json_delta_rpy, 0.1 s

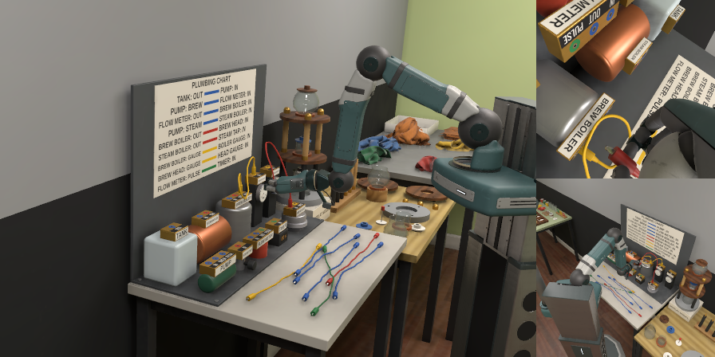R 537 -358 203, 31 -93 -19, 95 32 -2, 2, tips 18 34 106, 19 57 107, 6 45 62. Base. Camera 1060 1523 777, -25 -93 -27, -97 24 6

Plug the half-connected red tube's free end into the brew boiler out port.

{"arm": {"position": {"x": 14.9, "y": -11.5, "z": 0.2}, "rotation": {"roll": -0.3, "pitch": 0.0, "yaw": 0.0}, "grip": 0.00, "thumb": {"thumb_x": 0.0, "thumb_y": 2.0, "thumb_z": -1.0}, "index": {"index_x": 0.4, "index_y": -2.1, "index_z": -1.1}}}
